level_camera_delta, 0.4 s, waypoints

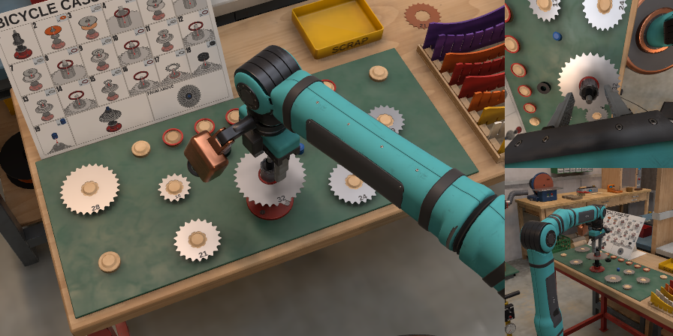R 7 1009 663, 0 100 0, 59 0 -81, 56. Camera 1143, -2 84 54, 100 2 0

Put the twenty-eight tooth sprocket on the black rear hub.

R430470490518512506511
